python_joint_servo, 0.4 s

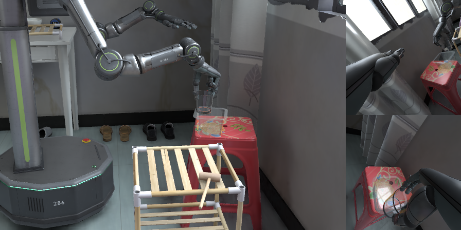R joints 16 29 88 41 -68 -19, 647 -402 661, -1 1 -100, 93 37 -1, 64, tips 18 13 148, 28 94 149, 7 96 149, -12 51 67, -26 50 60. L joints 26 12 95 56 -72 -41, 691 128 805, 25 -35 -90, -52 74 -43, 35, tips 66 -123 88, 32 -171 115, 5 -182 121, -21 -173 116, -48 -146 101. Torso joints 665. Camera -9 -1998 1205, 29 89 -35, 95 -30 1
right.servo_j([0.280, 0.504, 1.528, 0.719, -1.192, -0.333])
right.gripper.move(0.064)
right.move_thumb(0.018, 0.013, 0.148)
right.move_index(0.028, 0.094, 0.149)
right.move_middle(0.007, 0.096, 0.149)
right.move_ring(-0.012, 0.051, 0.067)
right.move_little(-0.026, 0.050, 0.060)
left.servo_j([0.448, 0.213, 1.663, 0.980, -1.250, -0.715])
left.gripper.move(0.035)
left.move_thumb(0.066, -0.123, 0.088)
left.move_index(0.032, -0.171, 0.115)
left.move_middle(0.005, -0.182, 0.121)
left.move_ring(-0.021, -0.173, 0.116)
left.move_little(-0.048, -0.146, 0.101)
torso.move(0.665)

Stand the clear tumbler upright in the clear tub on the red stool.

right.servo_j([0.388, 0.393, 1.400, 0.637, -1.186, -0.389])
right.gripper.move(0.050)
right.move_thumb(0.019, 0.035, 0.145)
right.move_index(0.027, 0.083, 0.148)
right.move_middle(0.007, 0.084, 0.147)
right.move_ring(-0.013, 0.052, 0.067)
left.servo_j([0.447, 0.213, 1.666, 0.981, -1.250, -0.714])
left.move_index(0.032, -0.171, 0.114)
left.move_ring(-0.021, -0.172, 0.117)
left.move_little(-0.047, -0.146, 0.101)
